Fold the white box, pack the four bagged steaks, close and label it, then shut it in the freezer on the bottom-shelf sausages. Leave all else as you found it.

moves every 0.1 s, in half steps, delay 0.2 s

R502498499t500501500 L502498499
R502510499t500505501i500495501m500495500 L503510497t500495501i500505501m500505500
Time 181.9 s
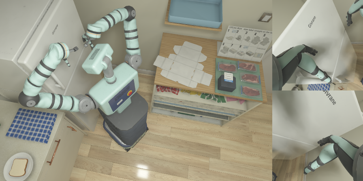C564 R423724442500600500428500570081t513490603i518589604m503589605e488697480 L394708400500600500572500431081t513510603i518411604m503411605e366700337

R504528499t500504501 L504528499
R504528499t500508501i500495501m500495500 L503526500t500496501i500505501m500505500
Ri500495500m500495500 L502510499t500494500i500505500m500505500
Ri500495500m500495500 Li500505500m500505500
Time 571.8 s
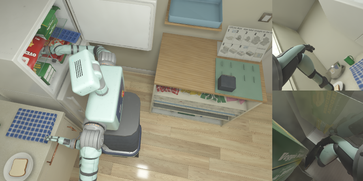C564 R311755442419555481445417493027t518537568i518564605m497589604e429770465 L368786301412547508547588495081t513526594i517396594m504396595e434764227

R504498502m511504501
R505498506m509502502
R502498512i499500500m504499503
R500498516i499500500m496499502
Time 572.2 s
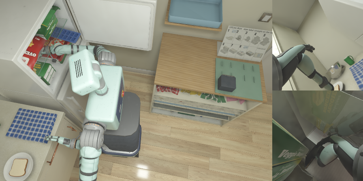C564 R311755443419555480445417493028t518537568i518564605m509591604e429769466 L368786301412547508547588495081t513526594i517396594m504396595e434764227

R497498518500502500500m492499500
R496500520i498500500
R494500521499502498500m496499499
R494500521
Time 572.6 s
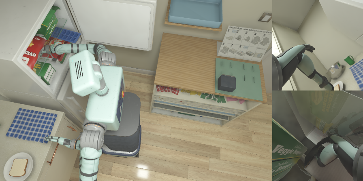C564 R311755445419555481445417493028t518537568i518565605m506590606e429766468 L368786301412547508547588495081t513526594i517396594m504396595e434764227

R494500518500502500500i499498499m499500500
R494498518500504500500i500497499
R494498518i501497499
R494500518
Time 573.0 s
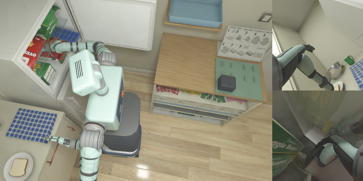C564 R309755449419555482445417494027t518537568i517565605m504590605e428764469 L368786301412547508547588495081t513526594i517396594m504396595e434764227

R496500517500502500500i501499501
R497500515
R498498510i500500502
Ri498500501
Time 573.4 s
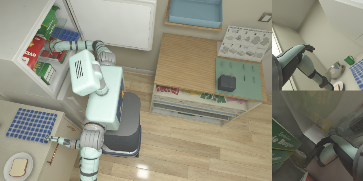C564 R308755452418555483445417494027t518537568i519564605m503590605e428761471 L368786301412547508547588495081t513526594i517396594m504396595e434764227

Ri497500501
Ri495499499
Ri496498498
Ri497501498
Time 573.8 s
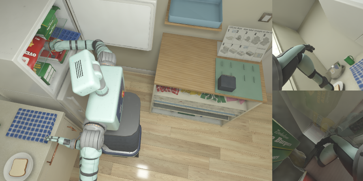C564 R308755453418555483445417494028t518537568i518565607m503590605e428761471 L368786301412547508547588495081t513526594i517396594m504396595e434764227

R500500506499504498500i500502498
R501500510499506498500i502501498
R501498510498508501500i505499499
R500496513498510501500i505497501
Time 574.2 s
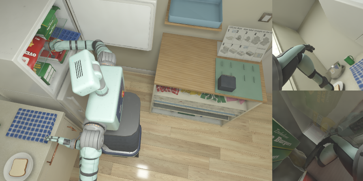C564 R308755453418556485444417496028t518537568i515566604m503590605e427763470 L368786301412547508547588495081t513526594i517396594m504396595e434764227

R500496516500512500500i504495502
R500498516500512500500i501492502e492538465
R500498516500512500500i497492501e492536465
R500498516500512500500i494494501e493528470
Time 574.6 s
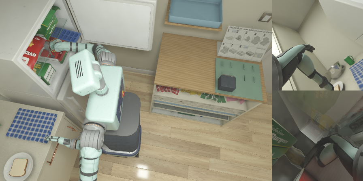C564 R307755457417555491444417500027t518537568i522564605m503590605e426770463 L368786301412547508547588495081t513526594i517396594m504396595e434764227

R500500516500512500500i494497500e492522472
R499500517500512500500i494502499
R499500517500510500500i494508498
R499498517498510501500i496508498
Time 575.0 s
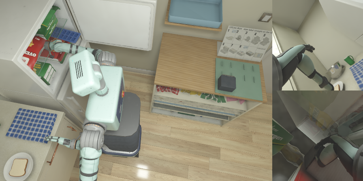C564 R307755460417556498444417504025t518537568i517559606m503590605e425775458 L368786301412547508547588495081t513526594i517396594m504396595e434764227

R500496516498512501500i500508498
R502496514500512500500i505508498
R502496512500508500500i507505499
R501496510500506500500i507502501
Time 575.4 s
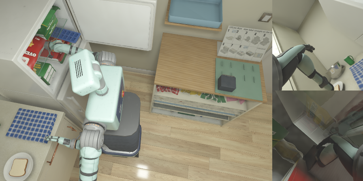C564 R306756463417555504445417509028t518537568i514566604m503590605e423778453 L368786301412547508547588495081t513526594i517396594m504396595e434764227

Ri506494502
R503498503500502500500i503491502
Ri499492502
Ri496496501
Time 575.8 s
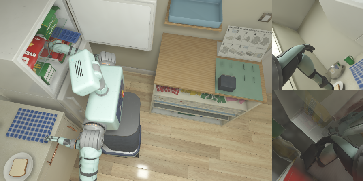C564 R306756465417556508445417511029t518537568i523567605m503590605e422779451 L368786301412547508547588495081t513526594i517396594m504396595e434764227

Ri495501500
R505496496i494502499
R511496491i494504498
R521496488500502500500i494505497
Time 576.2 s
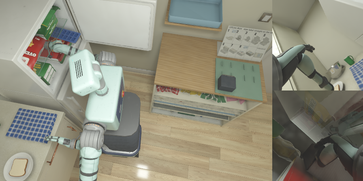C564 R306756465417556508445417511027t518537568i519563606m503590605e422779451 L368786301412547508547588495081t513526594i517396594m504396595e434764227

R530494485501504502500
R542494485501504502500i499502499
R552498487500506500500i504499501
R554498493502508499500i505497502
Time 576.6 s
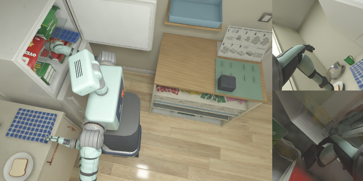C564 R311755462417555510446417512029t518537568i513567603m503590605e426784447 L368786301412547508547588495081t513526594i517396594m504396595e434764227

R552498500503510500500
R542498519503512500500
R531498542502514499500
R524500553503516497500
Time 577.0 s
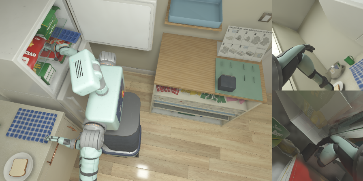C564 R323755462418555516447417514028t518537568i518565605m503590605e433789443 L368786301412547508547588495081t513526594i517396594m504396595e434764227

R524500556504516499500
R520500548503514500500
R517498538502512499500
R512498524502508499500
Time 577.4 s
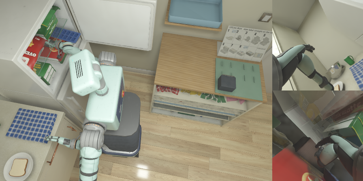C564 R328756474421556527448417519028t518537568i518565605m503590605e435789444 L368786301412547508547588495081t513526594i517396594m504396595e434764227

hold
hold
R502496499i498495501m500486500
Ri497478500m501453479
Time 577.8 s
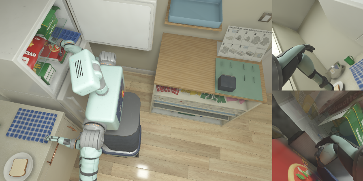C564 R330756478423556530448417520028t518537568i518565605m503590605e435789444 L368786301412547508547588495081t513526594i517396594m504396595e434764227

Ri497477500m502449461
hold
Ri500493499m500489474
Ri500496499m501498493
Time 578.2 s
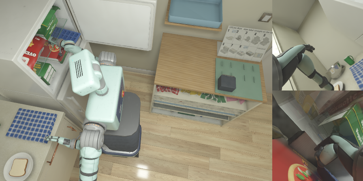C564 R330756478423556530448417520000t518537568i514546606m504542580e435789444 L368786301412547508547588495081t513526594i517396594m504396595e434764227

Rm500499495
hold
hold
R494498508500502500500
